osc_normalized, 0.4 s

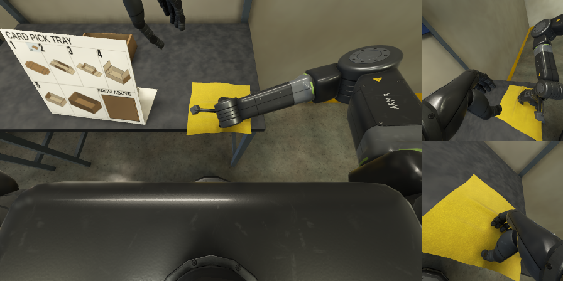R 404 -44 15, 0 0 -100, 100 -9 0, 65, tips 15 8 124, 21 86 125, 4 88 125, -13 84 122, -27 85 110. L 402 93 362, 4 -31 -95, -65 71 -26, 44, tips 15 -18 124, 21 -76 126, 4 -76 125, -13 -77 121, -27 -79 110. Base. Head 0 66. Camera 59 1 574, 39 0 -92, 0 -100 0

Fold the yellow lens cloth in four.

[0.001, 0.000, -0.003, 0.000, 0.000, 0.000, 0.37, -0.003, 0.054, -0.005, -0.001, -0.057, 0.000, 0.000, -0.055, -0.002, 0.000, -0.050, 0.000, 0.001, -0.050, -0.003, 0.000, 0.000, 0.000, 0.000, 0.000, 0.000, 0.09, 0.000, 0.000, 0.000, 0.000, 0.000, 0.000, 0.000, 0.000, 0.000, 0.000, 0.000, 0.000, 0.000, 0.000, 0.000, 0.000, 0.000, 0.000, 0.000, 0.000]
